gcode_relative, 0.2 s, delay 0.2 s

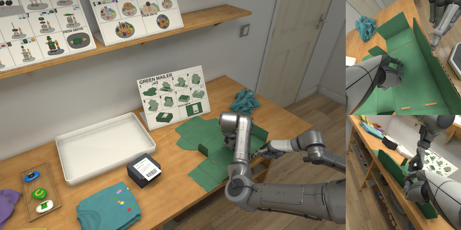R 459 -68 860, 19 9 -98, 89 41 21, 0, tips 27 85 102, 31 119 130, 5 44 70, -11 41 63. L 624 35 857, -9 35 -93, -24 90 36, 0, tips 27 -86 102, 30 -122 130, 5 -43 70, -11 -41 63. Base. Camera 174 795 1780, 59 -52 -62, -67 -74 -2

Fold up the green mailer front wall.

T1 G91 G1 X22.9 Y0.0 Z-2.8 A-1.7 B4.4 C-0.2 S0.0
T1 M100 (index) 0.8 -1.2 0.9
T2 M100 (index) -0.4 1.4 1.1
